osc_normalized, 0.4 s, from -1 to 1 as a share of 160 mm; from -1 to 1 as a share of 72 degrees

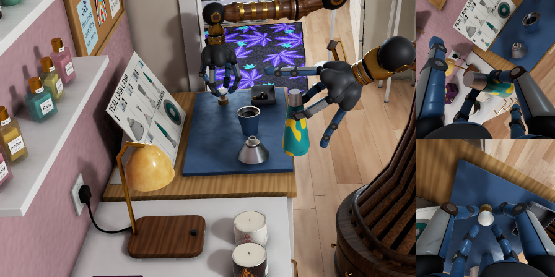R 671 -258 78, 0 0 -100, -83 56 0, 50, tips 0 -35 179, 35 0 179, 0 35 179, -36 0 179. L 552 336 287, 73 -38 -57, -46 -89 0, 37, tips 0 26 178, 123 0 175, 0 -30 178, -123 0 175. Base. Camera 887 1554 993, -7 -85 -53, -98 14 -10

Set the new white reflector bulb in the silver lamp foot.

[0.004, -0.002, -0.028, -0.003, -0.001, 0.000, 0.63, 0.000, 0.039, 0.000, -0.037, 0.000, 0.001, 0.000, -0.036, -0.001, 0.037, 0.001, 0.001, 0.000, 0.000, 0.000, 0.000, 0.000, 0.000, 0.78, 0.000, 0.000, 0.000, 0.000, 0.000, 0.000, 0.000, 0.000, 0.000, 0.000, 0.000, 0.000, 0.000, 0.000, 0.000]
